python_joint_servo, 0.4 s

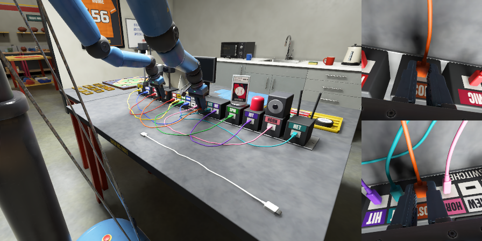R joints -24 34 40 -10 -55 28, 634 -1 64, 36 0 -93, -1 100 0, 19. L joints 12 24 56 5 -60 -14, 630 320 65, 36 0 -93, -1 100 0, 19. Torso joints 831. Base. Camera -101 -586 377, 65 66 -39, 71 -71 -1
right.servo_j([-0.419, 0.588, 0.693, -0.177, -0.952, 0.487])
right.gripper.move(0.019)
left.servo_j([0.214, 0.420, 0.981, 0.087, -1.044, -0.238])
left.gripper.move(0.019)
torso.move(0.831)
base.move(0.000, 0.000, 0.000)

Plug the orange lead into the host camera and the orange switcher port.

right.servo_j([-0.416, 0.625, 0.611, -0.184, -0.904, 0.497])
right.gripper.move(0.000)
left.servo_j([0.213, 0.446, 0.923, 0.089, -1.012, -0.241])
left.gripper.move(0.000)
base.move(0.001, 0.000, 0.000)
